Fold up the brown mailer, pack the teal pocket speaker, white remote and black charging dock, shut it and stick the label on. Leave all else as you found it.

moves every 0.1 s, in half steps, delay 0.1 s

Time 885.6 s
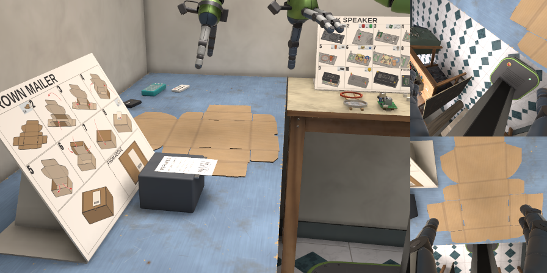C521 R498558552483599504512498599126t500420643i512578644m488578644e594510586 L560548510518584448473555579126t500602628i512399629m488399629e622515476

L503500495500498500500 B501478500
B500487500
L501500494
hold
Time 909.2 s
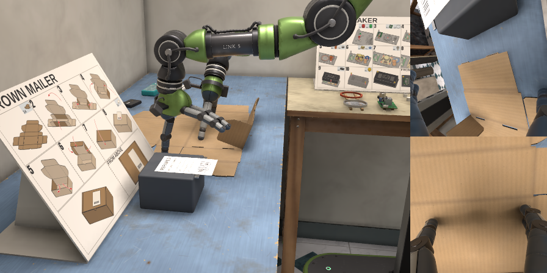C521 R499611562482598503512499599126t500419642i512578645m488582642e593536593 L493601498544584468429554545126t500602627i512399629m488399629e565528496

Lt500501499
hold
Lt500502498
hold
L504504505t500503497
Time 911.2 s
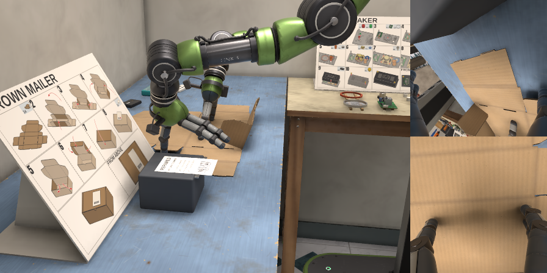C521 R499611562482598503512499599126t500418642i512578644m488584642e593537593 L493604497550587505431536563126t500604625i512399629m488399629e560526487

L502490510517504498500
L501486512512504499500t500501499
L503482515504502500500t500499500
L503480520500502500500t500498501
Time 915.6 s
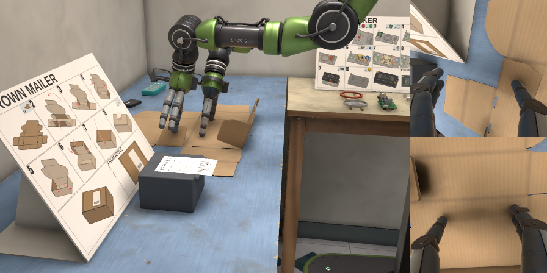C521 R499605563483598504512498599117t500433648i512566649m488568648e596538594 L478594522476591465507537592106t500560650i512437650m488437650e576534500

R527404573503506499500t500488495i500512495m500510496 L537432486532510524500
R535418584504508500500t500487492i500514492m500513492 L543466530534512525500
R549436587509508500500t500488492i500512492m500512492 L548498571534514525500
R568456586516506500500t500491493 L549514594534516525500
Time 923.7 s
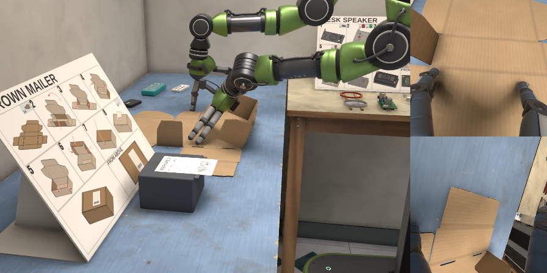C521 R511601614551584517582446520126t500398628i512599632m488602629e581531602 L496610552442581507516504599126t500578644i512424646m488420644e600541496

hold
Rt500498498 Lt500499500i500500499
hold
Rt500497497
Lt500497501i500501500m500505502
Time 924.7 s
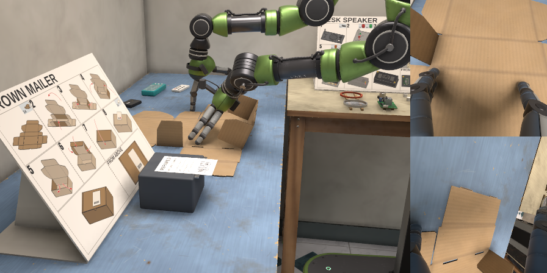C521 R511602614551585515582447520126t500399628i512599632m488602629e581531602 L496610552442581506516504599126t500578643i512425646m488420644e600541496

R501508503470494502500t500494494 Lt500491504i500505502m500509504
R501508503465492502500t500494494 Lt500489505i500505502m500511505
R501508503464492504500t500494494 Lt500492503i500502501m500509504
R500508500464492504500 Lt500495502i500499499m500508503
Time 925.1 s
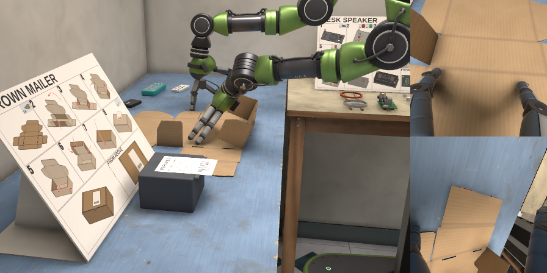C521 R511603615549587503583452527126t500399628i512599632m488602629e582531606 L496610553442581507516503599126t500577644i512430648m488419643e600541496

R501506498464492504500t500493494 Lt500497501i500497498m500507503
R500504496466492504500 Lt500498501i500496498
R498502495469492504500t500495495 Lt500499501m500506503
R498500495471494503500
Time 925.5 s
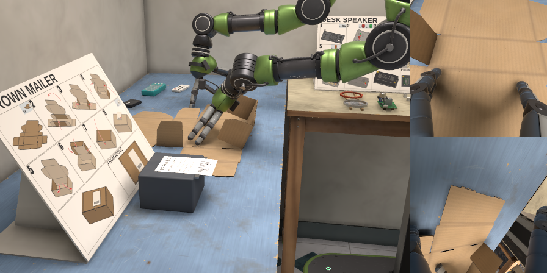C521 R511604615547587487584460536126t500394624i512599632m488602629e581531610 L495610552442581507516503599126t500577644i512427646m488419643e600541496

R498498495476496503500t500499498 Lt500499501i500498500
R500494496480498503500t500500499
R499490493485498503500 Lt500499500i500499500m500504502
R498486487490498502500
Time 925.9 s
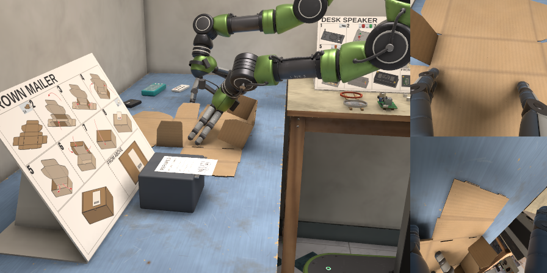C521 R511603614546586477584467542126t500398628i512599632m488602629e581530612 L495610552442581506515503599126t500578644i512424646m488420644e600541496

R498484483496498500500
R496480478503500499500
R496480473510500498500t500493493 Lt500496502i500502501m500507503
R495482468513500498500t500492493 Lt500493503i500505501m500509504
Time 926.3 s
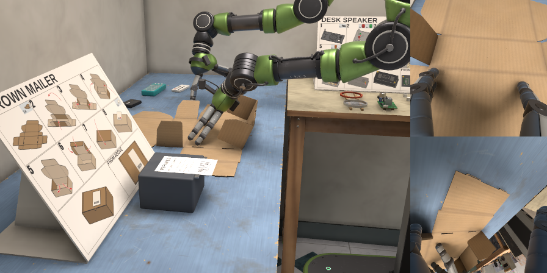C521 R510600612545586475584468543126t500400629i512599632m488602629e582531611 L495610552442581506515503599126t500577644i512425646m488420643e600541496

R495486468510498498500t500492492 Lt500492503m500510504
R494488469508496502500t500501500i500502497m500499500 Lt500494503i500502501m500509504
R493490476509492509500t500508506i500499499m500497502 Lt500496502i500498500m500508503
R491492479513488518500t500511508i500496502m500493505 Lt500497501i500497499m500507503
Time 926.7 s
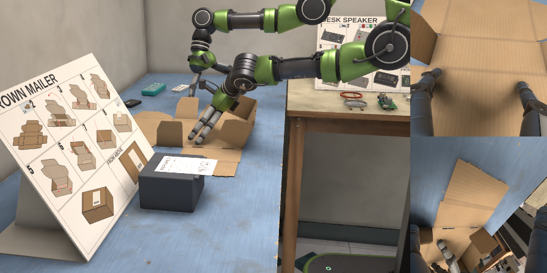C521 R510598607546587481584465542126t500400629i512598633m488601629e583532608 L495610552442581507515503599126t500577644i512428647m488419643e600541496

R488494480517484523500t500519512i500489506m500486510 Lt500498501m500506503
R488496480518482526500t500519511i500490505m500486510 Li500498499
R486498479518480526500t500495496i500505494m500499499 Li500499500
R485498481519478524500t500491494i500507493m500502497 Li500499500
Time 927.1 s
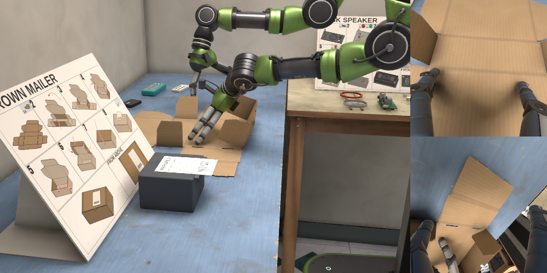C521 R507597604534594494584472547126t500417640i512588639m488588638e588534604 L495610552442581506515503599126t500577644i512426646m488420644e600541496

R480496482521474520500t500495498i500499500m500498501 Lt500498501m500505502
R477494483522468514500t500498499i500497501m500499500
R473492483524464510500m500499501 Lt500499500i500499499
R473492483525462509500t500500501i500497501m500498501
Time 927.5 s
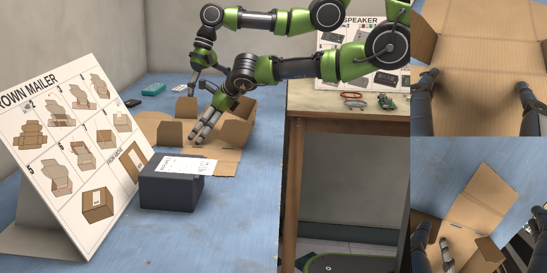C521 R504596602525596509579474555126t500411637i512589637m488589637e590535601 L495610552442581506515503599126t500577644i512425646m488420643e600541496

R472492480526460507500t500501501i500498502 Lt500498501i500500499
R472494480524460506500i500499501 Lt500494503i500503502m500508504
R471496478525460504500t500506503i500497502m500496503 Lt500495502i500502501m500507503
R471500478521460502500t500512506i500492504m500491505 Lt500495502i500502501
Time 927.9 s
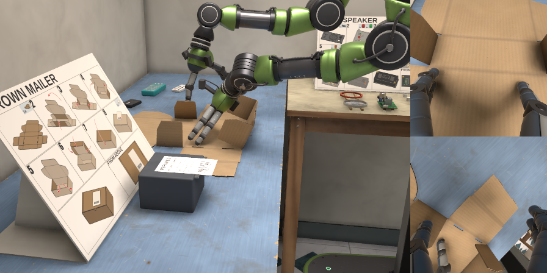C521 R499595599517594529565467569126t500414639i512587638m488587639e587534598 L495610552442581506515503599126t500577644i512426646m488420643e600541496

R469506477518458500500t500520508i500485507m500484507 Lt500496502
R469510477513456500500t500520507i500485506m500484506 Lt500497502i500499500m500506503
R468518479511454501500t500495499i500499502m500501501 Lt500498501i500498499
R468520479507454499500t500487496i500504500m500505499
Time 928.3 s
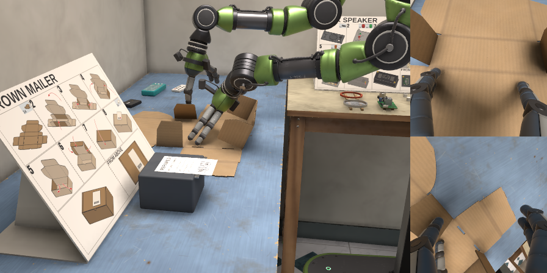C521 R495596596509591540549461578122t500434647i512573645m488572645e583532595 L495610552442581506515503599126t500577644i512426647m488420643e600541496

R467524480507454499500t500483494m500506499
R469526481505456498500t500491497i500500501m500500501 Lt500498501m500505502
R474524484504462500500t500495498i500499501m500500501 Li500499500
R483520489503472499500t500499499
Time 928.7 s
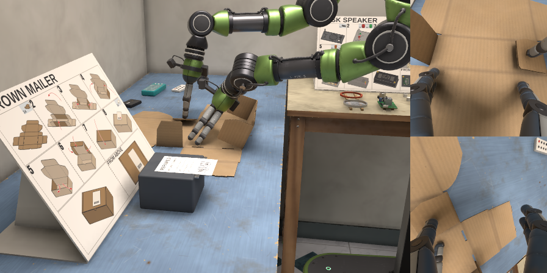C521 R489599593498589545528457586126t500417642i512579644m488578644e579530593 L495610552442581506515503599126t500578644i512425646m488420643e600541496

R489512494t500501500
Rt500500499 Lt500495502i500503501m500507503
Lt500491504i500506502m500510505
Rt500499499
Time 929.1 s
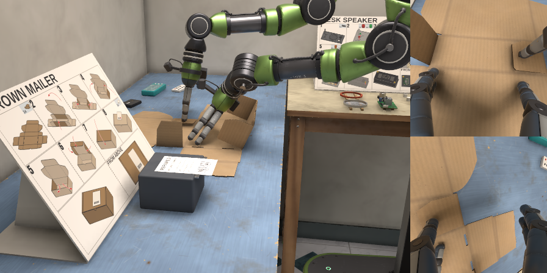C521 R487600592494590544520458589126t500420643i512578645m488578645e578529593 L495610552442581506515503599126t500577644i512426646m488420643e600541496

Lt500493503i500502501m500510504
Lt500495502i500499499m500508503
Lt500497501i500497499m500507503
Rt500500501i500498500m500498500 Lt500498501i500496499m500506503
R500506500t500501500i500496501m500496501 Lt500498501i500497499
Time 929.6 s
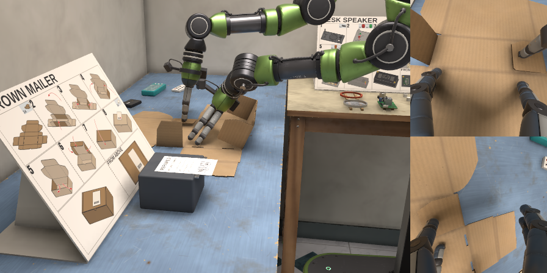C521 R487600592494590543520458589126t500421643i512577645m488578645e578529593 L495610552442581506515503599126t500577644i512427647m488420643e600541496

R498500499501500498500t500505502i500493503m500492503 Lt500499501i500498499m500505502
R496494495497500496500t500510504i500490504m500489504
R494484494495500497500t500514505i500488504m500487504
R491476491493500496500t500515505i500487502m500487502 Lm500504502
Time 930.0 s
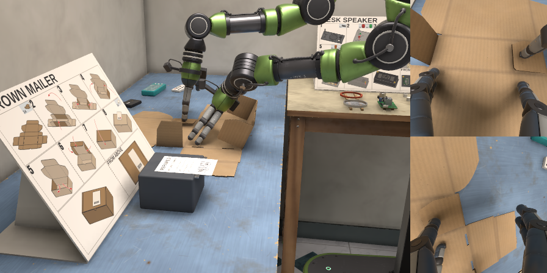C521 R487600591494590542519459589125t500427646i512569648m488569648e577529593 L495610552442581506515503599126t500578644i512425646m488420643e600541496

R492472489491498495500i500491501m500491501 Lt500499500i500499500
R490472488488498496500t500507502i500494500m500493500
R490472488488498496500t500505501i500496500m500495500
R489474487488500496500t500504500i500497500 Lt500497501i500501500m500505502
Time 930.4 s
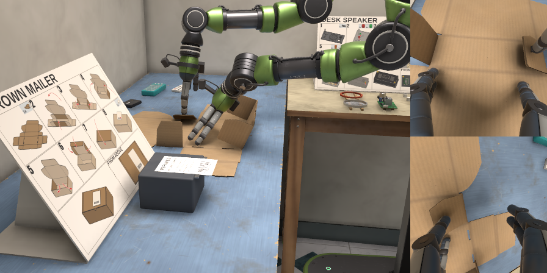C521 R486595589496593538517464592099t500441650i512558650m488557650e576528594 L495610552442581506515503599126t500578644i512424646m488420643e600541496

R490474488489498494500t500503500i500497500m500497500 Lt500494503i500504502m500508504
R490486485488500496500t500503499i500497499m500498499 Lt500491504i500506502m500510504
R491500484487500495500i500497499m500497499 Lt500488505i500508503m500513506
R492514480487500495500t500503499i500497499m500497499 Lt500490504i500504501m500511505
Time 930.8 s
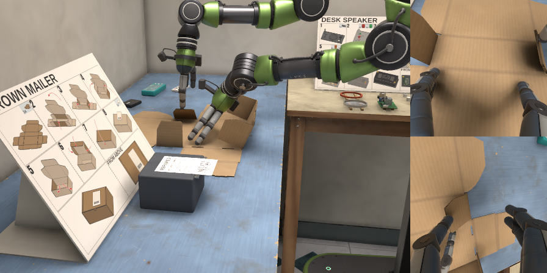C521 R484592586498595531516470594090t500446650i512553649m488552649e573526594 L495610552442581506515503599126t500577644i512429648m488419643e600541496

R492522477485500494500t500504499i500496499m500496499 Lt500493503i500499500m500509504
R493526476484498496500t500489496i500505498m500506498 Lt500496502i500496499m500508503
R491526475484498496500t500494496i500502498m500502498 Lt500497501i500496498m500507503
R493526476484500496500t500494498i500503499m500503499 Lt500498501i500497498
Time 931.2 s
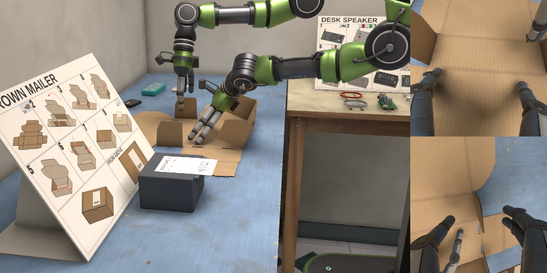C521 R483596582500597522515478596095t500441647i512554647m488553647e570524594 L495610552442581506515503599126t500577644i512428647m488420643e600541496

R492524477486500497500t500502500i500497500m500496500 Li500497499m500506503
R494520490486500497500t500504500i500496500m500496500 Lt500498501m500505502
R497518505486500497500t500510500 Li500498499
R499516520486500497500t500510499i500496499m500496499 Lt500499501
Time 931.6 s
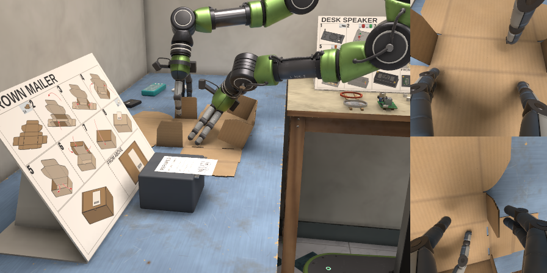C521 R482599580502599515514485598087t500446646i512550647m488549647e566521595 L495610552442581506515503599126t500578644i512425646m488420643e600541496

R499514527485500499500t500510500i500496500m500496500
R500514530485500499500t500504500i500495500m500495500 Lt500496502i500501501m500506503
R500514530486500497500t500505500i500495500m500495500 Li500501501
R500514530486500497500t500504500i500495500m500495500 Lt500497501
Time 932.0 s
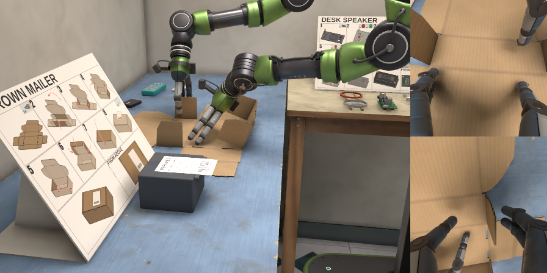C521 R482602584503600506514493599073t500454646i512545647m488544647e565520599 L495610552442581506515503599126t500578644i512425646m488420643e600541496

R501512528486500497500t500504500i500495500m500495500 Lt500498501m500505503
R500508521488502498500i500498500m500498500 Lt500499500i500499499m500505502
R501506512t500507499i500494500m500494500
Rt500502500i500499500m500499500
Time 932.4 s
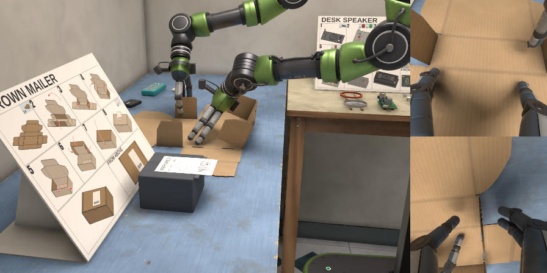C521 R482603587505600500515500599066t500458646i512541647m488541647e563518602 L495610552442581506515503599126t500578644i512425646m488420643e600541496

Rt500507499i500494499m500494499
Rt500505500i500495500m500495500 Lt500497502i500501501m500506503
Rt500505500i500495500m500495500 Lt500493503i500504502m500509504
Rt500505500i500495500m500495500 Lt500487505i500508503m500513505
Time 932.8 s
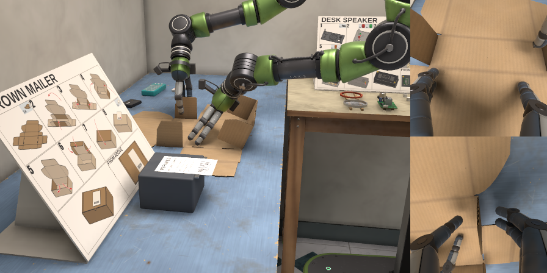C521 R482603588505600499515500599052t500466645i512535646m488534646e563518602 L495610552442581506515503599126t500578644i512426646m488420643e600541496

Rt500505500i500495500m500495500 Li500508503
Rt500505500i500495500m500495500 Lt500491504i500503501m500511505
Rt500505500i500495500m500496500 Lt500494502i500498499m500509504
Rt500505500i500496500m500496500 Lt500496502i500496498m500508504
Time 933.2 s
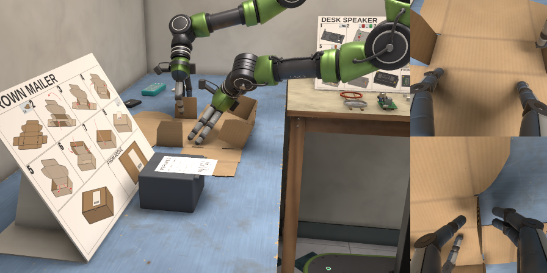C521 R482603588505600499515500599042t500471645i512530646m488529646e563518602 L495610552442581507516503599126t500577644i512432648m488419643e600541496

Rt500504500i500496500m500496500 Lt500497501i500495498m500507503
Rt500504500i500496500m500496500 Lt500498501
Rt500504500i500496500m500496500 Lt500498501i500497499m500506503
Rt500504500i500496500m500496500 Lt500498501i500498499
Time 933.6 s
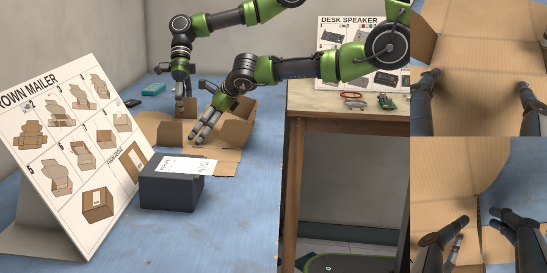C521 R482603588505600499515500599032t500476645i512525646m488525646e563518602 L495610552442581506515503599126t500578644i512427646m488420643e600541496

Rt500504500i500496500m500496500 Lm500505502
Rt500504500i500496500m500496500 Li500498499
Rt500504500i500496500m500496500 Lt500499501
Rt500504500i500496500m500496500 Li500499500
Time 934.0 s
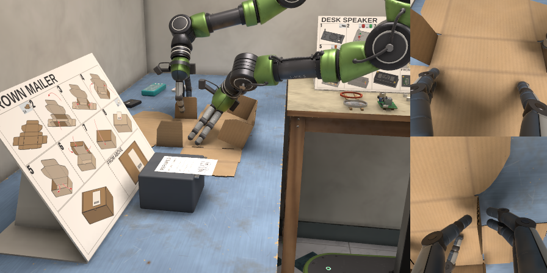C521 R482603588505600499515500599022t500481645i512521646m488520646e563518602 L495610552442581506515503599126t500578644i512425645m488420643e600541496

Rt500504500i500496500m500496500
Rt500504500i500496500m500496500 Lt500498501i500501501m500505503
Rt500504500i500496500m500496500 Lt500496501i500502501m500506503
Rt500504500i500496500m500496500 Lt500497501i500501500m500505503
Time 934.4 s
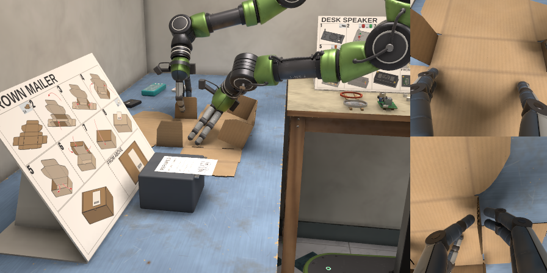C521 R482603588505600499515500599012t500486645i512516646m488515646e563518602 L495610552442581506515503599126t500578644i512425646m488420643e600541496

Rt500504500i500496500m500496500 Lt500498501
Rt500504500i500496500m500496500 Lt500497502m500506503
Rt500504500i500496500m500496500 Lt500498501
Rt500504500i500496500m500496500 Lm500505502
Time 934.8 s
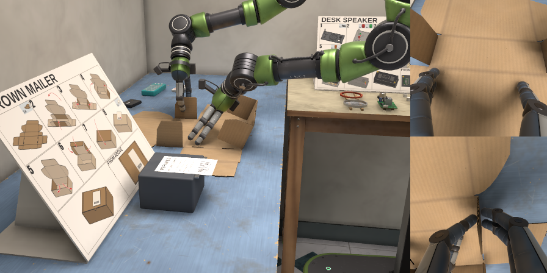C521 R482603588505600499515500599004t500491645i512512646m488511646e563518602 L495610552442581506515503599126t500578644i512425646m488420644e600541496

Rt500504500i500496500m500496500 Lt500499500i500499500
Rt500499500i500498500m500501500
Rt500505497i500496498m500496498
Rt500511494i500493496m500492496 Lt500496502i500502501m500506503
Rt500515492i500490495m500488495 Lt500493503i500505502m500509504
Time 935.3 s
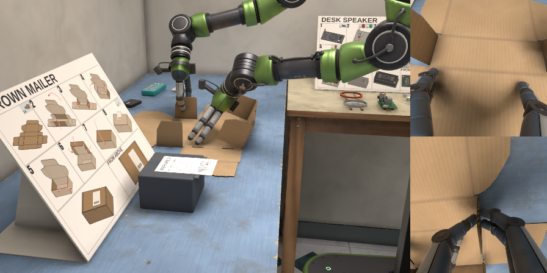C521 R482603588505600499515500599000t500493645i512509646m488509646e563518602 L495610552442581506515503599126t500578644i512425646m488420643e600541496

Rt500514493 Lt500488505i500508503m500513505
Rt500513494i500490496 Lt500490504i500505502m500512505
Lt500492503i500501500m500510504
Rt500512494 Lt500495502i500498499m500509504
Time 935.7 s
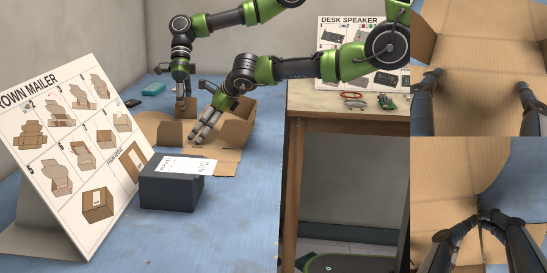C521 R482603588505600499515500599000t500494644i512509646m488509646e563518602 L495610552442581507515503599126t500577644i512429647m488419643e600541496

Lt500496502i500496499m500508504
Lt500497501i500496498m500507503
Lt500498501m500506503
Li500498499
R500498500501500503500 Lt500497502i500499500m500506503
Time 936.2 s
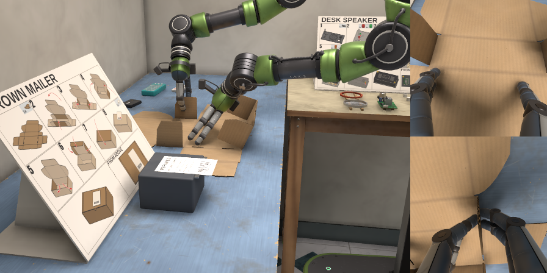C521 R482603588505600499515500599000t500494644i512509646m488509646e563518602 L495610552442581506515503599126t500578644i512426646m488420643e600541496

R507494499502498508500
R514488499502498517500 Lt500498501
R527482496503500529500 Li500499500m500505502
R539480496505500537500 Lt500499500
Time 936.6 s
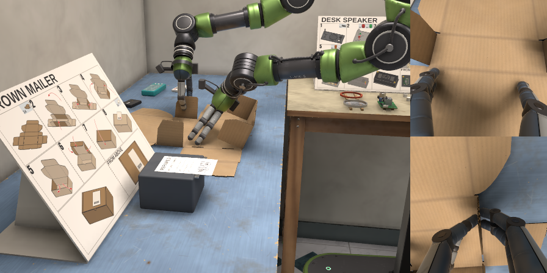C521 R484602588494600501515500599000t500494644i512509646m488509646e571525601 L495610552442581506515503599126t500578644i512425646m488420643e600541496

R548480494505500541500 Li500499499
R554484492506500544500 Lt500498501
R557490492506500544500 Lt500496502i500502500m500507503
R559498491506500544500 Lt500492504i500505502m500510504
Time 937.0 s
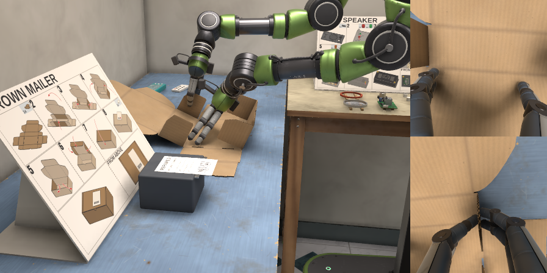C521 R490599587472596504514500599000t500494644i512509646m488509646e593537600 L495610552442581506515503599126t500578644i512425646m488420643e600541496

R559506491505500541500 Lt500490505i500506503m500511505
R558512493505500541500 Lt500492503i500503501m500509504
R557520492505500541500 Lt500495502i500499500m500508504
R554528492506500544500 Lt500496501i500497499m500507503
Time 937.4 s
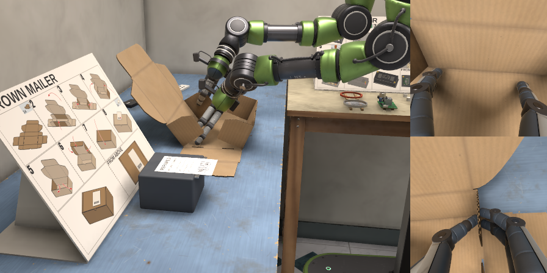C521 R497599586449586507515500599000t500494644i512509646m488509646e614542599 L495610552442581507516503599126t500577644i512429647m488419643e600541496

R551534493506500544500 Lt500497501i500496499
R546538495505500541500 Lt500498501i500497499m500506503
R539536496504500534500
R528532499503500524500 Lt500496502i500501500m500507503
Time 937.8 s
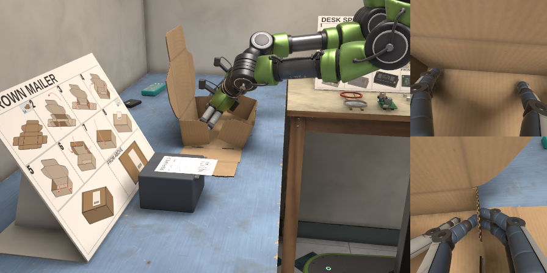C521 R504603584429569510515501599000t500494644i512509646m488509646e629542599 L495610552442581506515503599126t500578644i512426646m488420644e600541496

R518524500502500513500 Lt500497502i500501500
Lt500497501i500499499m500506502
Lt500498501m500505502
hold
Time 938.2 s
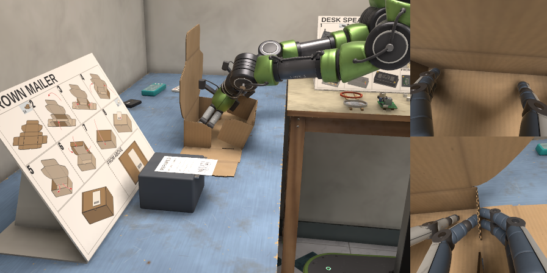C521 R505603584425566511515500599000t500494644i512509646m488509646e631542599 L495610552442581506515503599126t500578644i512425646m488420643e600541496

Lt500498501
L506526497i500499500m500504502
Rt500511495m500488494 L506510497t500499501
L506488497t500496502i500503502m500508504
L515454492499498502500t500488505i500509504m500513506
L528414486502492508500t500478507i500516505m500520507
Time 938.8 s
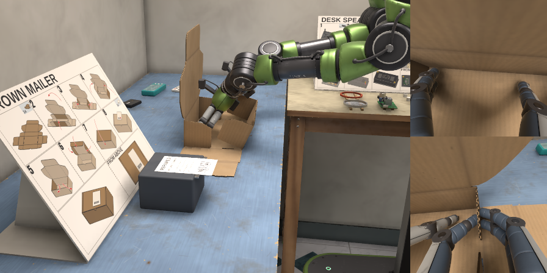C521 R505603585426566511515500599000t500494644i512509646m488508646e632542599 L496609552443582505515504599126t500574646i512427647m488426646e601542495

L537386481508488515500t500501499i500499499m500500501
L544378478510486519500t500508497m500494498
L536374483509490525500i500491497
R507514499 L526376489505494532500
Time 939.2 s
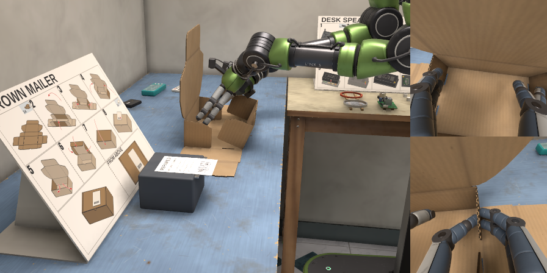C521 R505603585426566511514500599000t500494644i512509646m488508646e632542599 L502587548433574505508500600126t500574646i512427647m488427647e614543489

L514408494504498527500
hold
L503480499501500507500
hold
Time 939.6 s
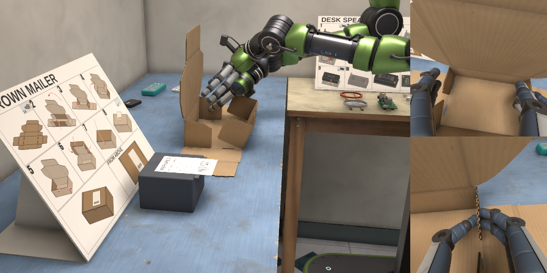C521 R505603584426566511515500599000t500494644i512509646m488508646e632542599 L503578548427568506508500600126t500575646i512426646m488426647e619542487

hold
R502500501500500500500
hold
R500500500
hold
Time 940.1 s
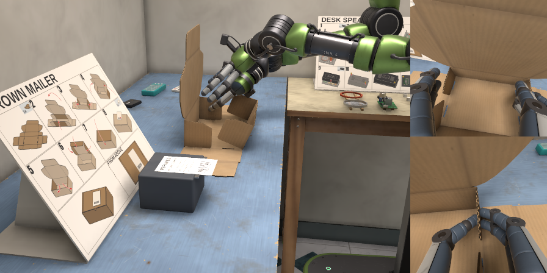C521 R505603585425566511514500599000t500494644i512509646m488508646e632542599 L503578548426567506508500600126t500575646i512426646m488426647e619542487

hold
R510512498499500497500 L493482501501500503500
R514518499500500496500 L480464503500500504500
R516518500 L470448505501500507500
